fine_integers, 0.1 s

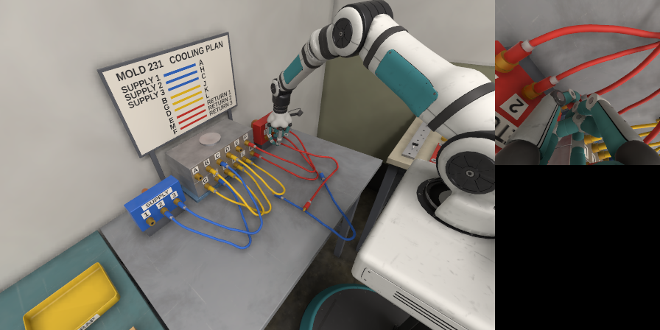R 684 -255 82, 7 2 -100, -13 99 1, 16, tips 0 -7 146, -15 4 119, 9 18 149, -11 18 151, 21 7 91. Base. Camera 140 459 678, 57 -53 -63, -73 -68 -9
68420,-25498,8158,-2031,30658,175,1608,0,-661,14560,-1451,402,11901,854,1843,14932,-1146,1782,15121,2057,729,9100,0,0,0

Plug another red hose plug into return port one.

68423,-25506,8170,-1994,30661,174,99,0,1146,13241,-1624,544,11627,105,100,13981,-18,-77,14064,2021,607,9369,-10,8,0
